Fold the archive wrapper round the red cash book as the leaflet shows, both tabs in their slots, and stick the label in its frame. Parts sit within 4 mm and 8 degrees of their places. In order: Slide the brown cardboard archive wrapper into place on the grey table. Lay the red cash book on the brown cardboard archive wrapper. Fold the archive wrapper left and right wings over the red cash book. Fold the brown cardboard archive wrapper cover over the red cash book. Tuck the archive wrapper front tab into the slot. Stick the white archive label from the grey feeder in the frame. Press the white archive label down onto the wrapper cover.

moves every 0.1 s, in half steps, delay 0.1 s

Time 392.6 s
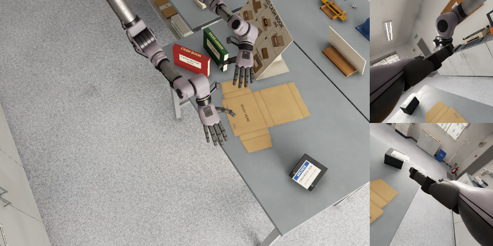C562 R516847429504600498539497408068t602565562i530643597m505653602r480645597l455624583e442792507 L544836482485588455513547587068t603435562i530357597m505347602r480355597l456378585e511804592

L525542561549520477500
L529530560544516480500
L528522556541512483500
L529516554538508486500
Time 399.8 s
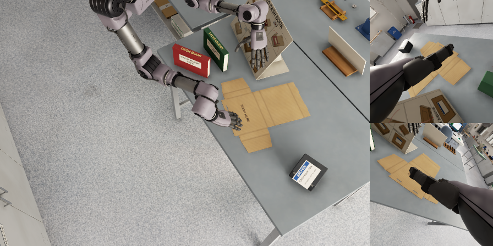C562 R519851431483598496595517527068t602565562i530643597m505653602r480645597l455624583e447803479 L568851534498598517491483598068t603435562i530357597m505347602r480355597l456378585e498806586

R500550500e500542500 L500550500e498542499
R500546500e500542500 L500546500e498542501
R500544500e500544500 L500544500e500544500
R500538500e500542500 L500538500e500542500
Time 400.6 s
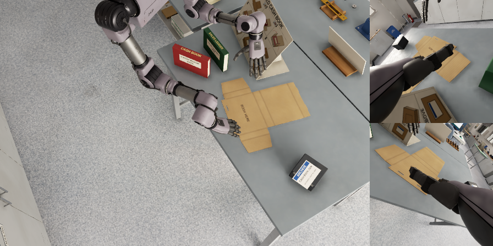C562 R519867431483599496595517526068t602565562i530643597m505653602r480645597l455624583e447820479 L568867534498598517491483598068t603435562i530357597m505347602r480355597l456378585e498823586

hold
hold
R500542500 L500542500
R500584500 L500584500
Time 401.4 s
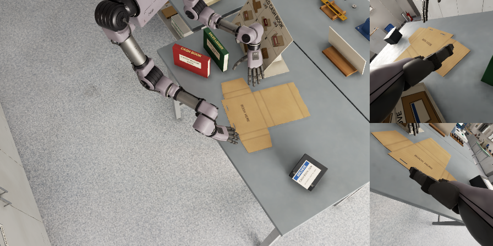C562 R519889431483598496595518527068t602565562i530643597m505653602r480645597l455624583e448820477 L568889534498598518491482598068t603435562i530357597m505347602r480355597l456378585e498823583

R500532500 L500532500
R499526502 L500524500
R500514500 L500514500
hold
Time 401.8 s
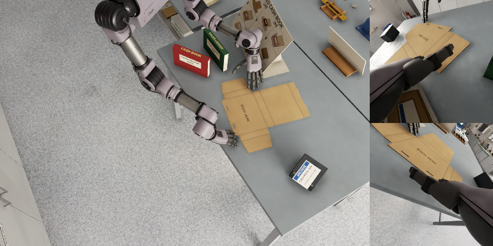C562 R519895431483598496595517527068t602565562i530643597m505653601r480645597l455624583e449819476 L568895534498598517491483598069t603435562i530357597m505346601r480355597l456378585e498823581

Rm500500501 Lm500501502
Rm500499502 Lm500502503
Rm500498503 L498502499m500504504
R504502505m500497503 L495502491m500502501
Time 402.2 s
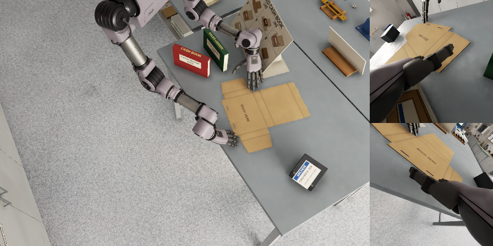C562 R519895431484599496595517527068t602565562i530643597m505654602r480645597l455624583e449819476 L568895534499599516491484598069t603435562i530357597m505346601r480355597l456378585e498823582

R504504511m500497503 L491504484m500500499
R491506511 L494506475m500501501
R475506508m500499500 L502504464
R462504499m500499501 L511502453m500503504
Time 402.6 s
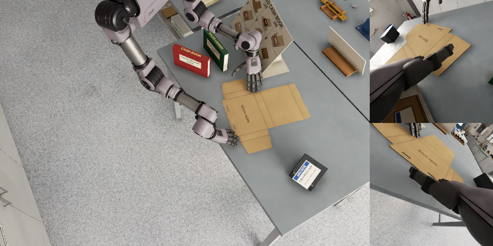C562 R519896433485599496595516526068t602565562i530643597m505654602r480645597l455624583e448819477 L567896530499599516491484598069t603435562i530357597m505346601r480355597l456378585e498823579

R452504494 L515504445m500502504
R448504493 L516506443m500502503
R446504496m500499502 L513506441m500499500
R451502496 L511506446m500497496
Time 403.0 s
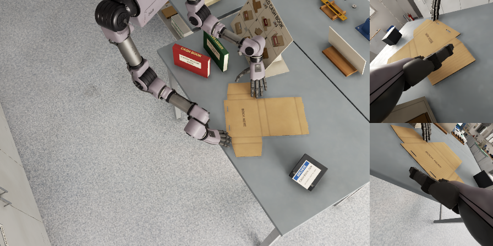C562 R509896432485599495595516526068t602565562i530643597m505654602r480645597l455624583e440822478 L572895519499599515490485598067t603435562i530357597m505350606r480355597l456378585e502822570

R455500497m500498503 L511506453m500494492
R467494495m500497503 L511498474m500494492
R477486492m500499500 L510486497m500493490
R485468492m500504494 L511466509m500499498
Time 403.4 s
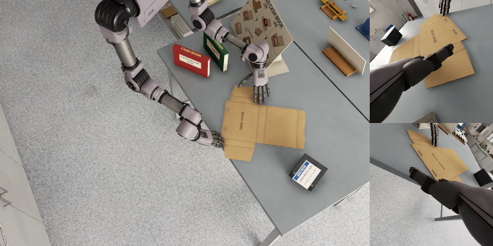C562 R501895430484599496595516526067t602565562i530643597m505652604r480645597l455624583e432823478 L574895512498599516491484598070t603435562i530357597m505344598r480355597l456378585e507820562

R490448495m500502497 L511450507m500503504
R496426495 L507428504m500504506
R499412496 L504412501m500503505
R500408500m500499501 L502406501
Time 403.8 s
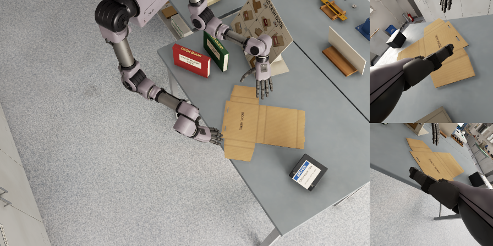C562 R499882429484599495595517526068t602565562i530643597m505654601r480645597l455624583e428823478 L576882513499599517491483598069t603435562i530357597m505345600r480355597l456378585e506820563

R500414500 L500410500
R500446500 L500444500
L500480500
hold
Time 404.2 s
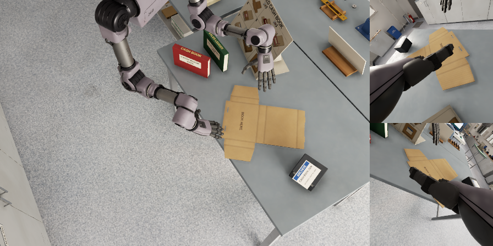C562 R499867429484599495595517526068t602565562i530643597m505653602r480645597l455624583e427823477 L576867513499599517491483598069t603435562i530357597m505346602r480355597l456378585e506820564

hold
R500500500
R500490500e500490500 L500490500e500490500
R500474500e500474500 L500474500e500474500
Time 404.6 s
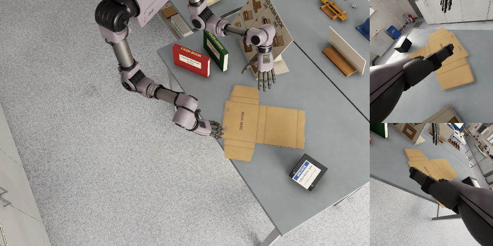C562 R499867429483598496595517526068t602565562i530643597m505653602r480645597l455624583e427823477 L576867514498598517491483598069t603435562i530357597m505346602r480355597l456378585e506820564

R500458500e500462500 L500460500e500462500
R500452500e500458500 L500452500e500458500
R500450500e500458500 L500450500e500458500
R500456500e500458500 L500456500e500458500
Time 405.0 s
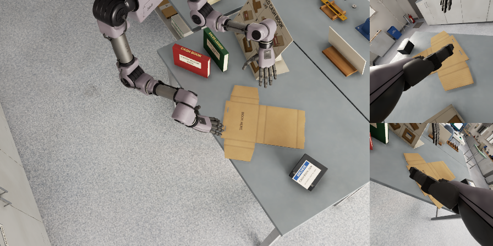C562 R499858429483598496595517527068t602565562i530643597m505653602r480645597l455624583e427816477 L576858514498598517491483598069t603435562i530357597m505346602r480355597l456378585e506813564

R499470498e501458502 L500468500e500458500
R500486500e501472502 L500486500e498472501
R500498500
hold
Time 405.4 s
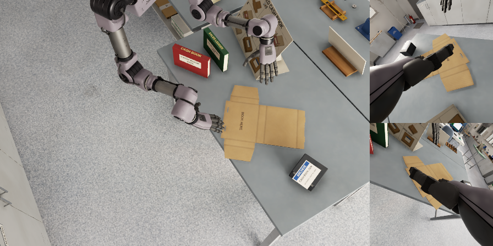C562 R499852429483598496595517526068t602565562i530643597m505653602r480645597l455624583e427808477 L576852514498598517491483598069t603435562i530357597m505346602r480355597l456378585e506805564

hold
hold
Lt499505506m500505505
Lt504520508m500510510
Lt506525507m500510510
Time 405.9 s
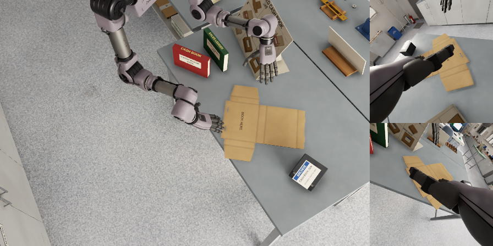C562 R499852429483598496595517526068t602565562i530643597m505653602r480645597l455624583e427808477 L576852514498598517491483598070t603438565i530357597m505349605r480355597l456378585e506805564

Lt510541503m500509507
Lt506545501m500506504
Lt500546499m500504502
Lt493537501m500505502
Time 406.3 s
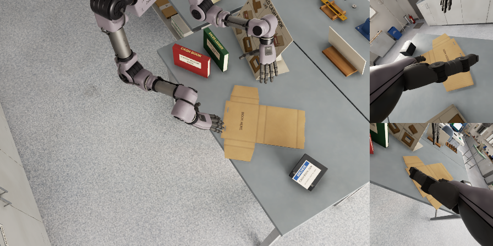C562 R499852429483598496595517526068t602565562i530643597m505653602r480645597l455624583e427808477 L576852514498598517491483598096t613486571i530357597m505361615r480355597l456378585e506805564

Lt490526505m500505503
Lt488516509m500504502
Lt487511510
Lt487509510
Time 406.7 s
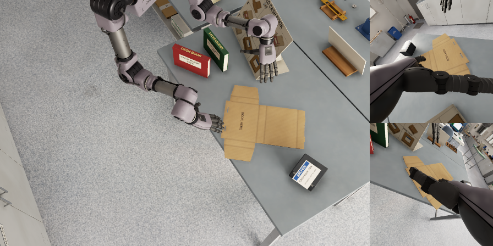C562 R499852429483598496595517526068t602565562i530643597m505653602r480645597l455624583e427808477 L576852514498598517491483598096t601519578i530357597m505366617r480355597l456378585e506805564

Lt486506511
Rt499497506m500492508 Lt486504512
Rt504480508m500486513 Lt485504511
Rt506476507m500486512 Lt485503510
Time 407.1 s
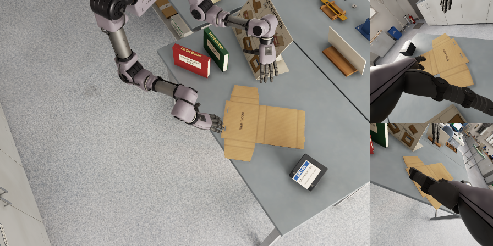C562 R499852429483598496595517526068t602563566i530643597m505649606r480645597l455624583e427808477 L576852514498598517491483598096t583527593i530357597m505366618r480355597l456378585e506805564

Rt510463504m500488508 Lt484503509
Rt506456502m500493504 Lt483503508
Rt501454500 Lt483502507
Rt494459500 Lt483502506
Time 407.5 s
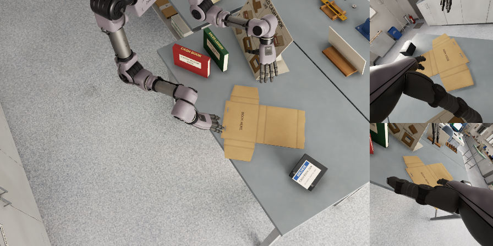C562 R499852429483599496595517527096t612517572i530643597m505634617r480645597l455624583e427808477 L576852514498598517491483598096t562531604i530357597m505366618r480355597l456378585e506805564

Rt490471504 Lt482501506
Rt488482507 Lt482500505
Rt487489510 Lt482500504
Rt487492511 Lt481500503
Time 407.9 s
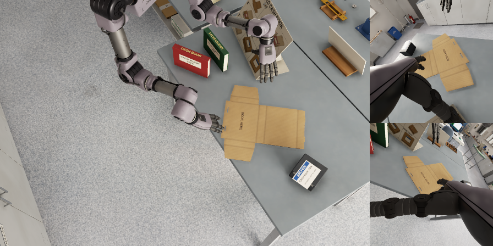C562 R499852429483599496595517527096t600480578i530643597m505634617r480645597l455624583e427808477 L576852514498598517491483598096t539532612i530357597m505366618r480355597l456378585e506805564

Rt487494512
Rt486495511
R502498501502502499500t485494509 L498498499499496502500
R510494505511514501500t484493507 L492494494497482509500
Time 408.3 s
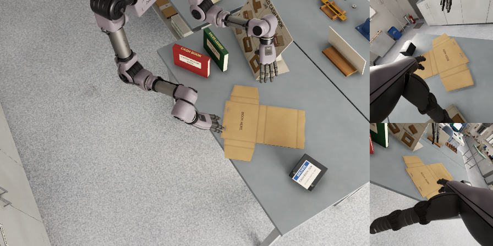C562 R499852429483599496595517526096t584475594i530643597m505634617r480645597l455624583e427808477 L576852514498598517491483598096t524525618i530357597m505366618r480355597l456378585e506805564

R518490511521528502500t484496508 L487488491493466519500
R521486513526534504500t484498508 L486484488491460524500t499506496
R521484513528534504500t483498508 L484482490491460524500
R522482512528532504500t483498507 L484482488491460524500
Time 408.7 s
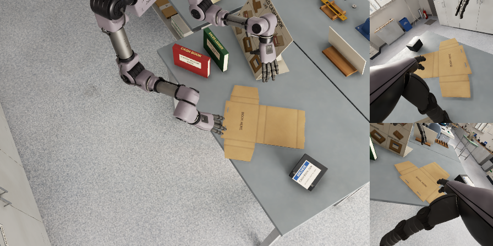C562 R503850432482597515598517509096t563469604i530643597m505634617r480645597l455624583e429808475 L573849511481598509469485594096t523530615i530357597m505366618r480355597l456378585e505805565

R522482512526532504500t482499505 L484480488491460526500
R524482511527532506500t482498504 L488480487491460526500
R522482512529532506500t481499502 L488478487489460526500
R521478508529530506500t482500503 L488478487490462528500
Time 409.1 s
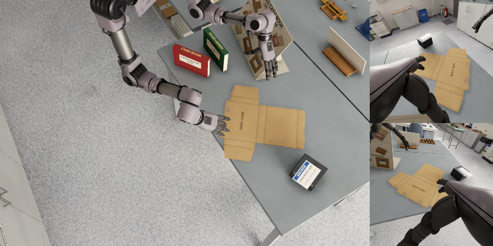C562 R508846436485591539597521489096t540468612i530643597m505634617r480645597l455624583e432807472 L569845508462592494445483582096t523532614i530357597m505366618r480355597l456378585e504806567

R521478508528530508500t486500501 L488478489492462528500
R524478509528530508500 L488478489492462528500
R524478509528530508500t497500500 L488478489492464530500
R523478506528530510500 L490476488491464532500
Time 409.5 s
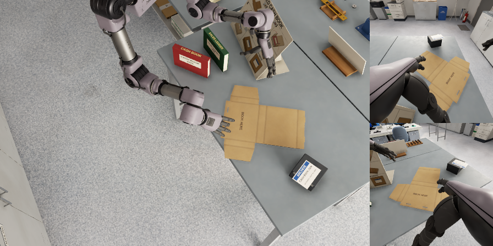C562 R513840439491580560591530472096t524468613i530643597m505634617r480645597l455624583e435806469 L565840505448582475428474565096t523532614i530357597m505366618r480355597l456378585e502807569

R525476505528530510500 L492474488490464530500
R525474505529530512500 L491476490493464531500
R520476504529528512500 L491476490493466531500
R521476502529526512500 L493474490493466531500
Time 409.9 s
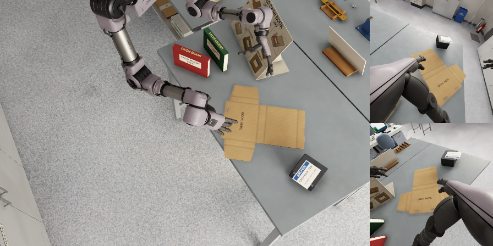C562 R519835441500565576580545461096t523468614i530643597m505634617r480645597l455624583e437805467 L563834502440567456421459546096t523532614i530357597m505366618r480355597l456378585e501807571

R521476502529528514500 L493474492493466533500
R521474502527528515500 L494476494493466533500
R521474502527526515500 L494476494493468533500
R521476500527526515500 L496476493493468533500
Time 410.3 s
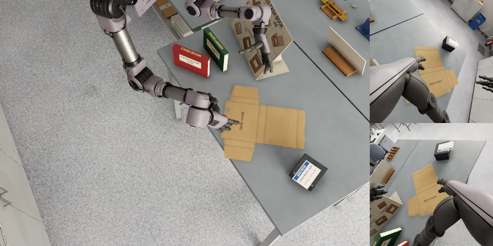C562 R524829441512548587566562457096t523468614i530643597m505634617r480645597l455624583e440804464 L562827499440549437424442528096t523532614i530357597m505366618r480355597l456378585e500808573

R520476498528526516500 L496476493493468533500
R520474498528524516500 L494476495493470533500
R520474498528524516500 L494478495494470535500
R518476499528524516500 L497478497496470535500
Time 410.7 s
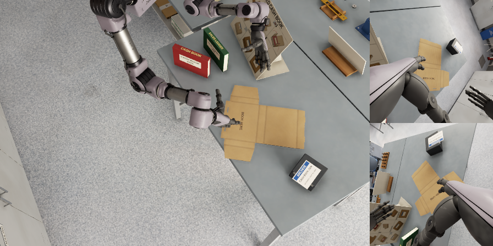C562 R529822441526528592547580462096t523468614i530643597m505634617r480645597l455624583e443802460 L561821497448529420438423513096t523532614i530357597m505366618r480355597l456378585e498808576

R518476497527524519500 L496478499496472535500
R518476497527522521500 L496478499497472537500
R518476497527522519500 L496480499497472537500
R517476495527522519500 L493480498497472537500
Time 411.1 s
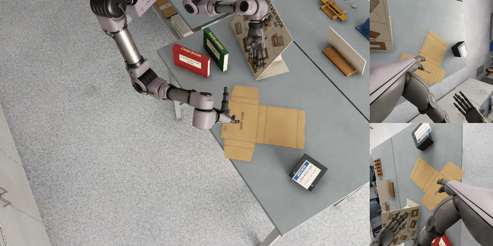C562 R533817441537516592531591472096t523468614i530643597m505634617r480645597l455624583e445801458 L560816496459516410456410504096t523532614i530357597m505366618r480355597l456378585e497808578

R515480495525520520500 L494482500496476535500
R510488497516512512500 L496488501498486521500
hold
hold
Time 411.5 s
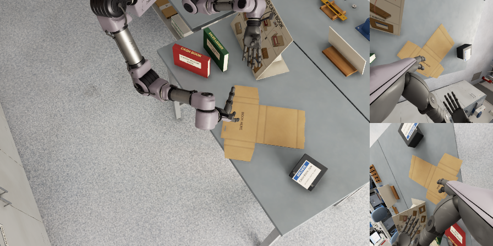C562 R536813440547507588518597483096t523468614i530643597m505634617r480645597l455624583e447799456 L560813496470507405475403501096t523532614i530357597m505366618r480355597l456378585e496808579

hold
R500500500
B499499503
B497496510
B496492518
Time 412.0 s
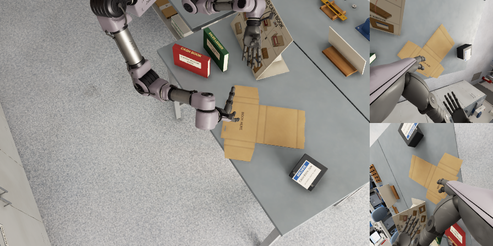C562 R537813440546507589519597483096t523468614i530643597m505634617r480645597l455624583e447799456 L560813497471507405475403501096t523532614i530357597m505366618r480355597l456378585e496808580

B494488525
B492485532
B490482539
B489479545
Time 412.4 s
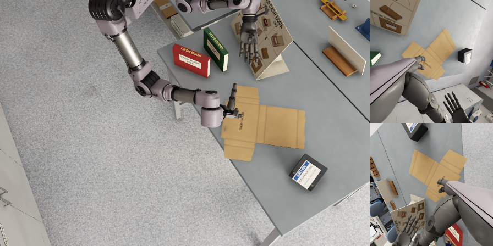C562 R539813445539507592520597485096t523468614i530643597m505634617r480645597l455624583e448799454 L557813503478507403475403499096t523532614i530357597m505366618r480355597l456378585e488808581

B488476551
B488474556
B486472562
B485469568
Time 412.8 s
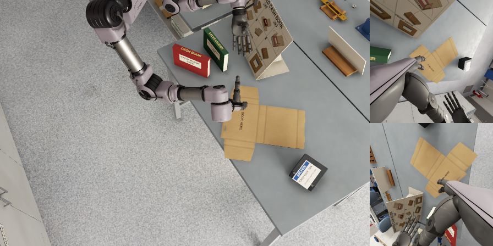C562 R543813455523507597522597488096t523468614i530643597m505634617r480645597l455624583e451799450 L551813516494507400475403494096t523532614i530357597m505366618r480355597l456378585e472808581

L499502498 B484467571
B483465575
B483464577
B483462580
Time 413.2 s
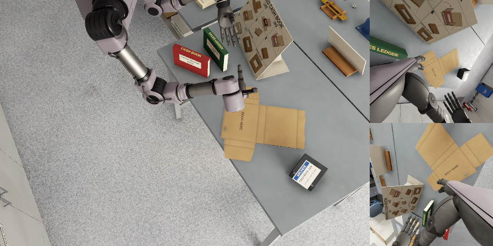C562 R545813470502507600524597493096t523468614i530643597m505634617r480645597l455624583e457799445 L540813531516507402477403489096t523532614i530357597m505366618r480355597l456378585e449808577

B482462582
B481461585
B482460585
B482460585
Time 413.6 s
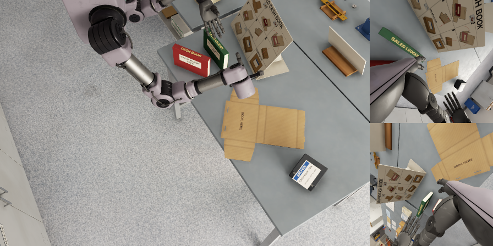C562 R543813487477507597525597499096t523468614i530643597m505634617r480645597l455624583e464799440 L524813545540507409480403484096t523532614i530357597m505366618r480355597l456378585e425808567

B482461582
B482462581
B483463580
B483464578
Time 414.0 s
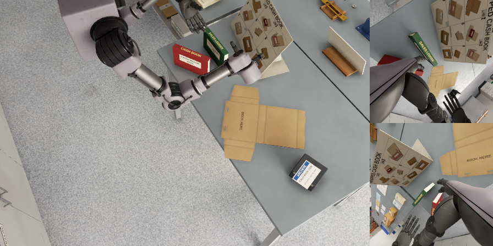C562 R538813503453507588524597506096t523468614i530643597m505634617r480645597l455624583e473799438 L505813554561507421485403479096t523532614i530357597m505366618r480355597l456378585e403808551

B483465575
B484467571
B486470565
B486472560
